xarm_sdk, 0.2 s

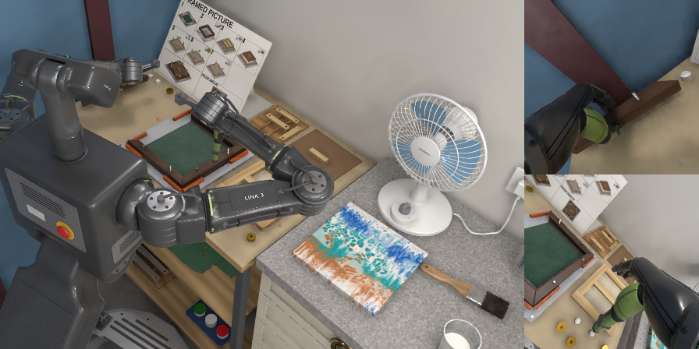R 412 -137 200, 0 0 -100, 100 0 0, 96, tips 15 -12 123, 21 106 124, 4 106 125, -13 107 122, -28 104 102. L 586 435 41, 9 29 -95, -30 -90 -30, 22, tips 16 -27 124, 23 -64 125, 6 -64 125, -10 -40 58, -21 -40 53. Base. Camera -531 -720 1191, 64 32 -70, 52 -85 8
right.set_servo_cartesian([412.1, -136.8, 200.4, -179.9, 0.0, 90.0])
right.set_gripper_position(850)
right.move_thumb(14.9, -12.0, 123.1)
right.move_index(21.1, 105.6, 124.2)
right.move_middle(3.9, 106.3, 125.3)
right.move_ring(-12.6, 106.7, 121.6)
right.move_little(-28.2, 104.4, 102.2)
left.set_servo_cartesian([586.4, 435.3, 40.6, -162.3, 0.2, -18.2])
left.set_gripper_position(193)
left.move_thumb(15.6, -27.0, 124.4)
left.move_index(23.1, -64.1, 125.1)
left.move_middle(6.0, -63.5, 125.2)
left.move_ring(-9.6, -40.4, 58.4)
left.move_little(-21.2, -40.0, 53.1)
base.move(0.0, 0.0, 0.0)

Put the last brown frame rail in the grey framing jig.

right.set_servo_cartesian([411.7, -136.9, 200.6, -180.0, -0.1, 89.9])
left.set_servo_cartesian([582.3, 419.4, 56.3, -162.3, 0.2, -29.7])
left.set_gripper_position(60)
left.move_thumb(17.3, -47.5, 118.3)
left.move_index(22.0, -54.9, 122.4)
left.move_middle(5.4, -54.1, 122.1)
left.move_ring(-9.6, -41.2, 56.8)
left.move_little(-21.0, -40.6, 52.3)
